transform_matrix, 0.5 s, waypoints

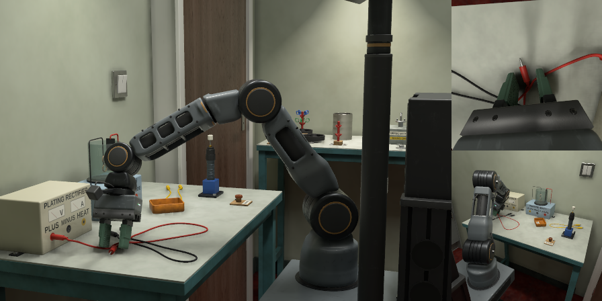R 485 269 19, -8 39 -92, 98 19 0, 34. Base. Camera -193 1319 416, 36 -92 -16, -93 -36 -1
matrix: -0.174 0.982 -0.076 0.485 0.901 0.190 0.390 0.269 0.397 -0.001 -0.918 0.019; gripper: 0.034
base: 0.000 0.000 0.000

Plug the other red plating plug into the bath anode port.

matrix: -0.170 0.982 -0.084 0.484 0.901 0.190 0.390 0.269 0.399 -0.009 -0.917 0.077; gripper: 0.030
